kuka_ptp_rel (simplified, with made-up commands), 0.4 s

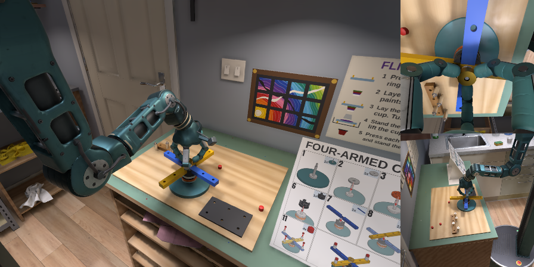R joints -27 1 103 -24 -72 -141, 420 124 100, 0 0 -100, -98 19 0, 25, tips 0 -20 137, 17 10 137, -19 11 137. Torso joints 827. Base. Camera 115 -361 547, 51 70 -50, 80 -59 -1

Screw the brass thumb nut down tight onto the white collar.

PTP_REL {A1 -3.69, A2 8.53, A3 -10.79, A4 -13.84, A5 -26.05, A6 40.48}
GRIP(8.1)
SET_thumb({thumb_x 0.0, thumb_y 2.3, thumb_z -3.8})
SET_index({index_x -6.1, index_y -2.8, index_z -5.4})
SET_middle({middle_x 9.4, middle_y -6.2, middle_z -5.8})
